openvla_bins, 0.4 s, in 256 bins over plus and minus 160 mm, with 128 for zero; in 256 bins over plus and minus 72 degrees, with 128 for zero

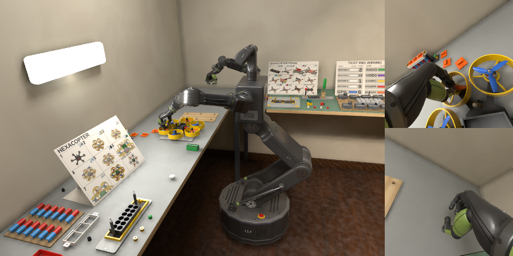R 155 -350 2256, 7 92 39, -77 -20 60, 11, tips 17 29 106, 18 65 108, 6 44 74, -10 40 66, -21 39 59. L -178 -8 1851, 2 92 40, 99 4 -15, 4, tips 19 -36 124, 24 -55 125, 6 -56 124, -10 -40 63, -21 -39 57. Base. Camera 1590, -8 -92 -39

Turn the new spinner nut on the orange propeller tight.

128 128 128 128 128 128 28 128 128 128 128 128 128 128 128 128 128 128 128 128 128 128 129 128 127 133 177 149 0 126 128 128 128 129 128 128 128 128 128 128 125 128 128 126 128 128 128
